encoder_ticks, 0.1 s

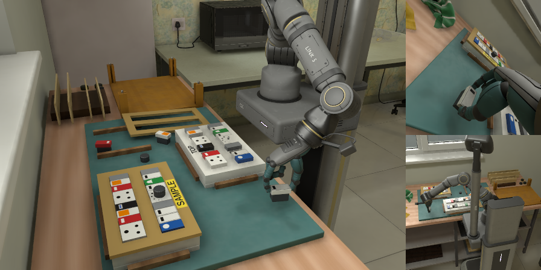R joints -48 49 34 83 -68 71 120, 319 437 879, 0 0 -100, 97 -24 0, 24, tips 13 14 104, 14 64 105, 5 37 56. Torso joints 536. Base. Camera 681 949 1321, -30 -83 -46, -94 34 0
1507,2600,2437,2995,1269,2861,3414,24,13,14,104,14,64,105,5,37,56,536,0,0,2048

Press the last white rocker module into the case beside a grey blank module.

1593,2455,2465,3162,1292,2800,3385,9,14,29,101,15,49,102,5,37,55,536,0,0,2048
